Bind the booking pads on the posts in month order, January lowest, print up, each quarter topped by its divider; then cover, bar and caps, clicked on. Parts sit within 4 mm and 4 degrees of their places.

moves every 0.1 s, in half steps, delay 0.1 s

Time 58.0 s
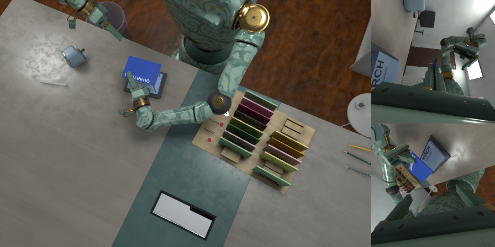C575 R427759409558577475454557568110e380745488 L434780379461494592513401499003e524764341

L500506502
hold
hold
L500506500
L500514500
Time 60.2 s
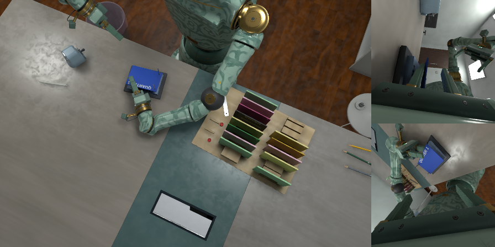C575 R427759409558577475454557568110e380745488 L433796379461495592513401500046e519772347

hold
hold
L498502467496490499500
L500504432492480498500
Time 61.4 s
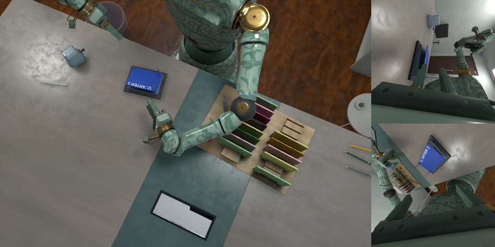C575 R427759409558577475454557568110e380745488 L462785345450523583519409537019e550755331

L592464448471506508500
L594468448471506508500e569452494
L595468446471508508500
L595472446471508508500
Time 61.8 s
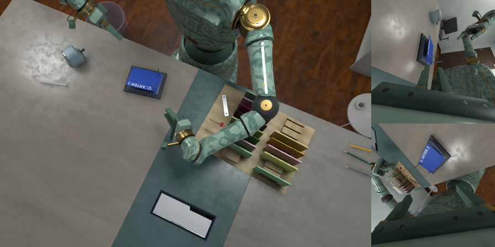C575 R427759409558577475454557568110e380745488 L479779335451536579525419553019e566745330

L595478444471508508500
L595482444470508507500
L598484443470508507500
L598488443470508505500
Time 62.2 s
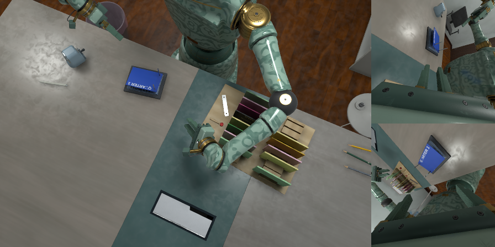C575 R427759409558577475454557568110e380745488 L500775322451550572532434568019e579739332

L598494443470506505500
L598496441470506507500
L599498439470508507500e532476514
L598498441470508507500e528478513
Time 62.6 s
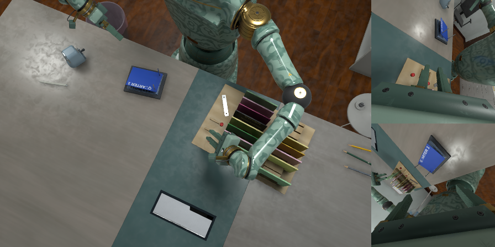C575 R427759409558577475454557568110e380745488 L521774309451562561538453579019e588735336

L598498441470508507500
L598500441470506507500
L597500438468506507500
L599500439468508507500
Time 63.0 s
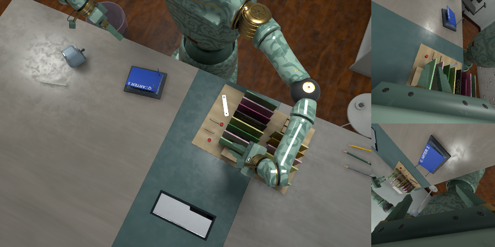C575 R427759409558577475454557568110e380745488 L542774296449572547544475586019e593733339

L596502440470508505500
L594508442470506505500
L580522449474504504500
L561534461481504504500
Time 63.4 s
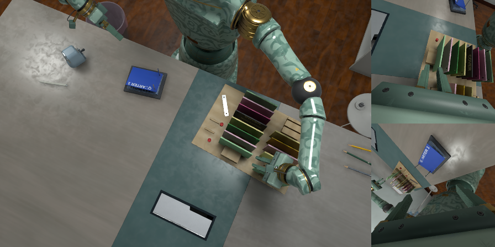C575 R427759409558577475454557568110e380745488 L561776284447578534548495587019e592733338

L534532479489504502500
L512524493
L500512498498500500500
hold
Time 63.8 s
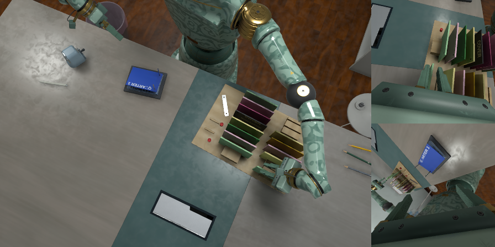C575 R427759409558577475454557568110e380745488 L565782281446578531550500587019e589735337

hold
hold
L500524502
L500548502
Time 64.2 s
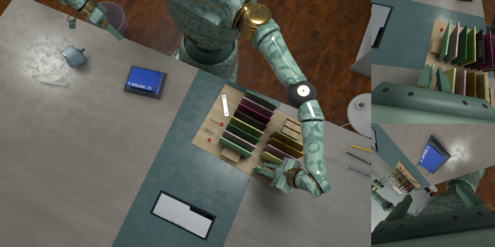C575 R427759409558577475454557568110e380745488 L565786281446579531550500587019e590736337

L500550500
L500536500498498500500
L500522502
L501510502
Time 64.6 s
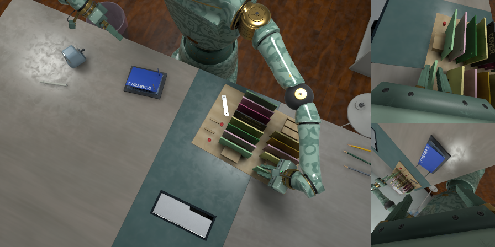C575 R427759409558577475454557568110e380745488 L565792281446579530549501587019e590740337

hold
hold
L500498500500502500481
hold
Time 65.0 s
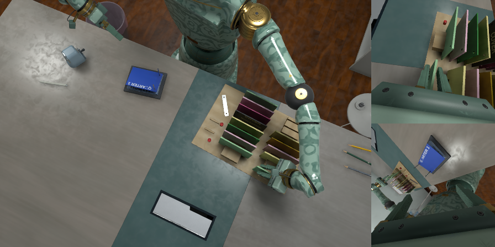C575 R427759409558577475454557568110e380745488 L565793281446579530549501587007e589740337

L500500500500500500500
hold
L501500502
hold
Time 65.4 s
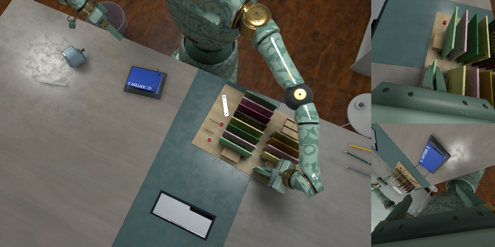C575 R427759409558577475454557568110e380745488 L565793281446579530549501587004e589740337

hold
hold
L500468500
L500432500
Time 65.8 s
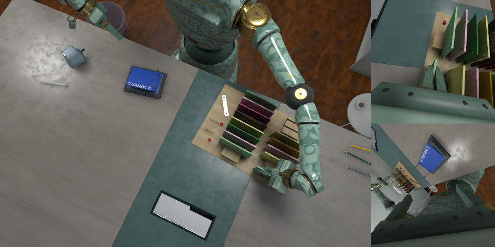C575 R427759409558577475454557568110e380745488 L565791281446579530549501587004e590739337

L500404500
L497392503
L482398514506500499500
L462410530513498497500
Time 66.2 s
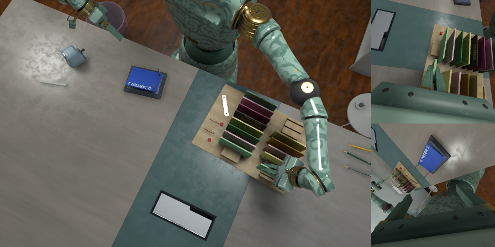C575 R427759409558577475454557568110e380745488 L564769282446579531549499587004e591730338

L437438549520498494500
L419468563527498492500
L412492568530498493500
L409504571530498493500e502506499
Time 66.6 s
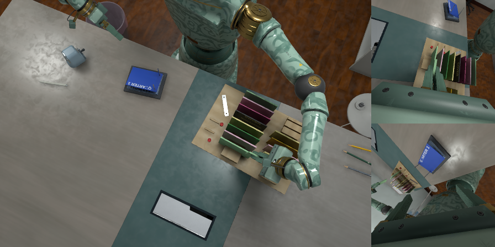C575 R427759409558577475454557568110e380745488 L545761296451574546547478586004e594728340

L409508571530498493500
L407510571531498491500
L407512571531498491500
L410512569529496492500
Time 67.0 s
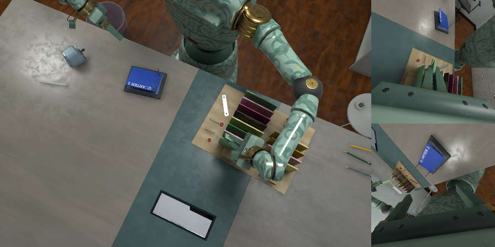C575 R427759409558577475454557568110e380745487 L528763310456568559544459580004e592730338

L407512571529496492500
L408512569531498491500
L407512571531498491500
L405512570530496493500
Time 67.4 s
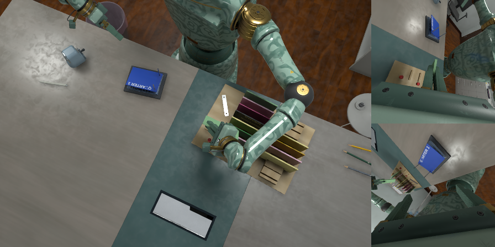C575 R427759409558577475454557568110e380745487 L509766324460557572539440570004e584734334

L408510569530496493500e449518482
L406510568531496491500e441518482
L406512568531496491500e440522486
L406512568530496493500
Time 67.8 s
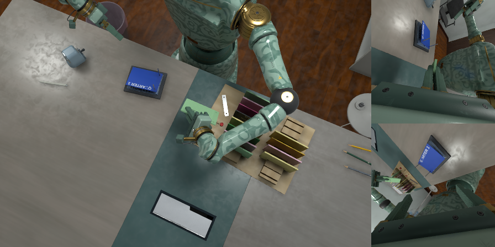C575 R427759409558577475454557568110e380745488 L487768341462540583532421553004e572738331

L408510567529496492500
L406512568529496490500
L406512568531496491500
L406512568531494491500e426536501
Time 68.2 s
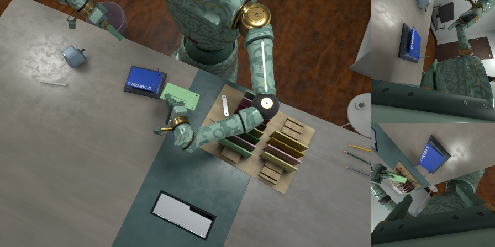C575 R427759409558577475454557568110e380745488 L470770354464527589526411537004e557745329

L409510565531494491500
L409510563529496492500
L412512559527496492500
L419512555527494492500
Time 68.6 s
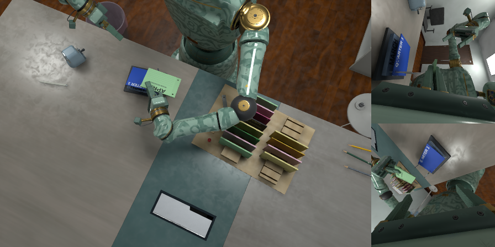C575 R427759409558577475454557568110e380745487 L451772367463511592519404519004e541753332

L426518552525494491500
L434522546520496492500
L446526537517496496500
L461528526513496497500
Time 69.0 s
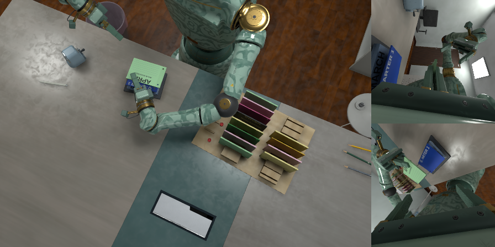C575 R427759409558577475454557568110e380745487 L437776377462498593514401504004e528761338

L476526515509498498500
L488520509
L495512505
hold
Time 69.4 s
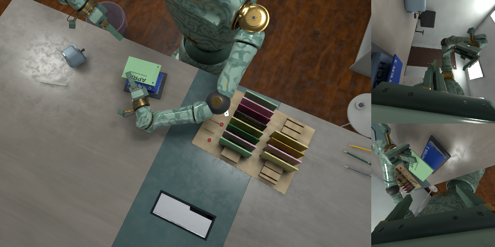C575 R427759409558577475454557568110e380745488 L433780379461495592513401500004e524765341

hold
L500500500
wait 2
L500506502
L499512504
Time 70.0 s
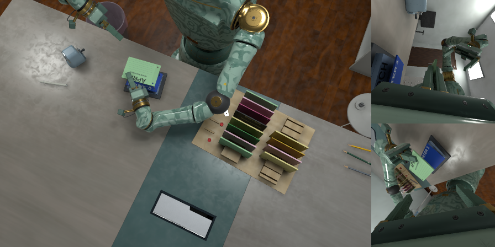C575 R427759409558577475454557568110e380745488 L433781379461495592513401500004e523765341

L501516502500498500500e497502503
L502516500e497502503
L502514500e497504503
L500512502
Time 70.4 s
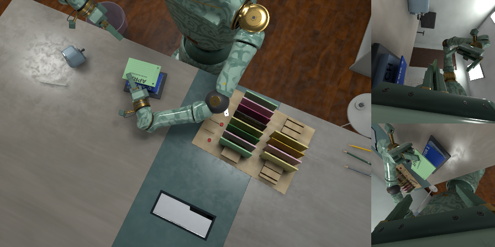C575 R427759409558577475454557568110e380745488 L433784379460495592513401500004e523766342

L500508500
hold
hold
hold
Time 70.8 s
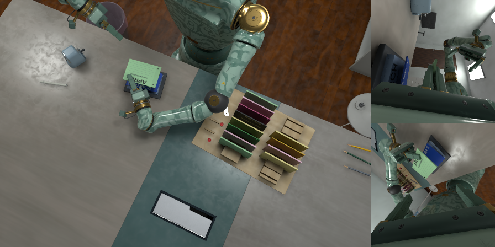C575 R427759409558577475454557568110e380745488 L433786379460495592513401500004e522766343

L502520500
L502538500
L501544502
L502538500500500500510
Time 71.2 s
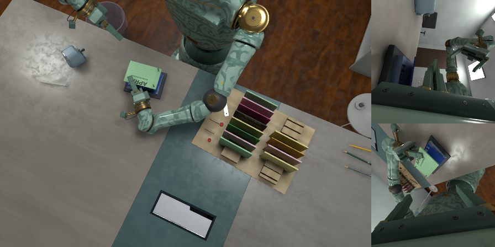C575 R426759409558577475454557568110e380745488 L433793379460495592513401500004e521769345

L501524502500500500508
hold
L500498500
hold
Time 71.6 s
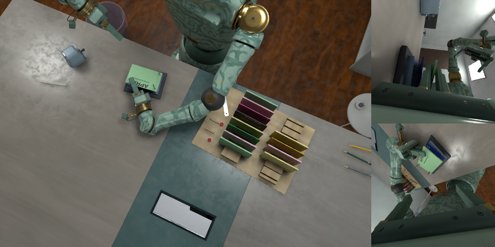C575 R427759409558577475454557568110e380745488 L433796379460495592513401500012e520771347

hold
hold
L508500481
L517502463
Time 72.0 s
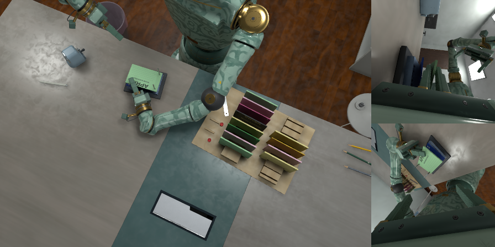C575 R427759409558577475454557568110e380745488 L434796378460495592513401500012e520771346

L522502452
L526496451500500500529
L539472464
L556450480
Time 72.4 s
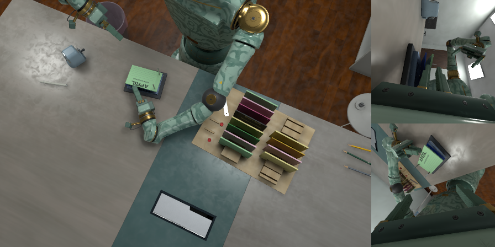C575 R426759409558577475454557568110e380745488 L441792367460495592513401500041e524769343

L567454505
L562470523
L544492525e551494483
L523508518
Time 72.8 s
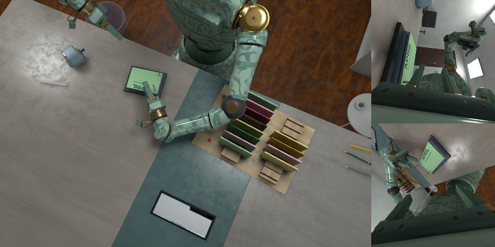C575 R427759409558577475454557568110e380745488 L452788371460495592513401500041e540766336

L508524510
L501534504
L500524502
hold
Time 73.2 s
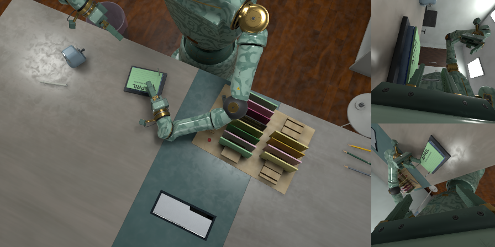C575 R427759409558577475454557568110e380745488 L453793372460495592513401500041e540768337

hold
hold
L498486475
L498472446498500500500
L512462431491502504500
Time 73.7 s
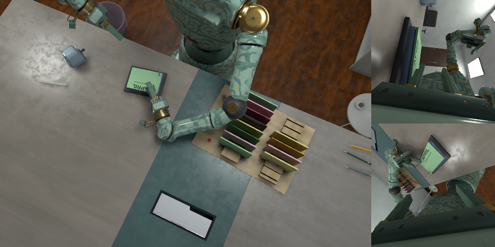C575 R427759409558577475454557568110e380745488 L452790366460495592513401500041e538766337

L531460429480502508500
L551464442471502510500
L564468455467504511500
L568474463467504511500
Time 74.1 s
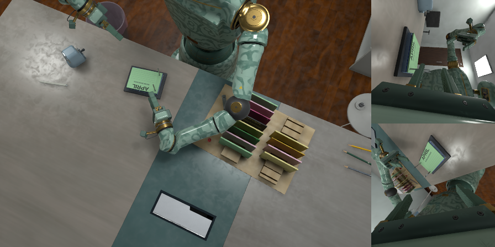C575 R427759409558577475454557568110e380745488 L460784354461508592518403516041e546756332

L566476462467504511478e563448484
L566478462466504513500
L566480462464504512500
L569482461464504512500
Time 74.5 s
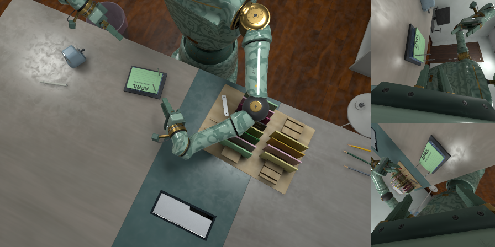C575 R427759409558577475454557568110e380745488 L474779346462528588527412539019e560747329

L566484462467504511500
L564488462467504511500
L567488460465504510500
L566490462467504511500
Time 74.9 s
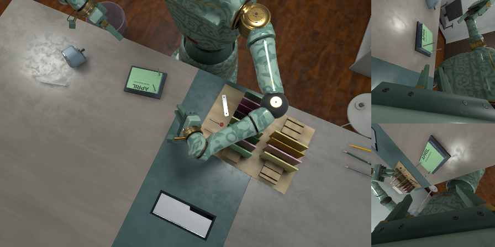C575 R427759409558577475454557568110e380745488 L489776337460546579535428560019e574740331

L564492462466504513500
L565496460464504512500
L565498460465502510500
L565498460467502511500e556482525
